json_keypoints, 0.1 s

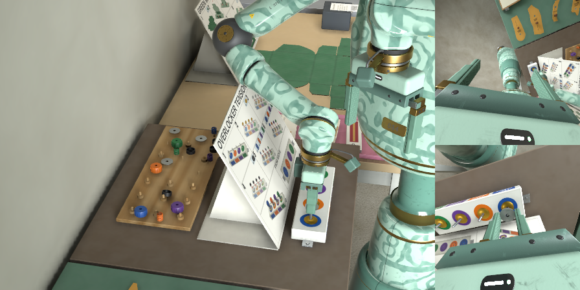R 215 -141 79, 0 0 -100, 82 58 0, 30. L 389 134 466, 0 0 -100, 0 -100 0, 110. Base. Camera 1264 729 1080, -56 -64 -53, -75 66 -1
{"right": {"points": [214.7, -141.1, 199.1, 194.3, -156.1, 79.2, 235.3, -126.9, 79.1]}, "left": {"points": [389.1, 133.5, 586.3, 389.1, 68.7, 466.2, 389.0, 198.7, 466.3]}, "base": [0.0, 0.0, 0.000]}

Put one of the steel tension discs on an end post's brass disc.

{"right": {"points": [214.8, -141.3, 193.3, 197.8, -153.9, 73.3, 232.3, -129.3, 73.3]}, "left": {"points": [389.2, 133.4, 586.2, 389.2, 68.6, 466.2, 389.1, 198.6, 466.3]}, "base": [0.1, -0.2, 0.000]}
